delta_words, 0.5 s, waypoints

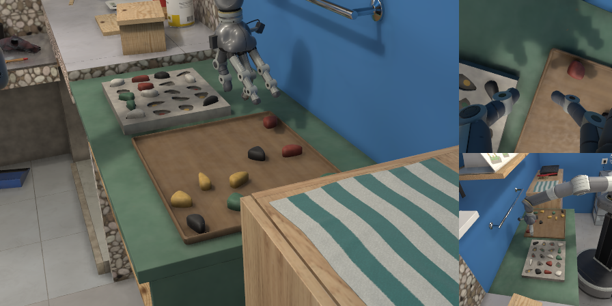R -11 536 1439, 3 100 2, 58 0 -82, 54, tips 0 -40 176, 30 124 157, 0 37 178, -30 124 157. Base. Camera 628, -2 45 89, 100 5 0

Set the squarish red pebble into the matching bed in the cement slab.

R right 73 down 28 near 55 tipaway 1 cw 2 tipright 1 open 1t500499500i500500500m500500500r500500500 B500500500
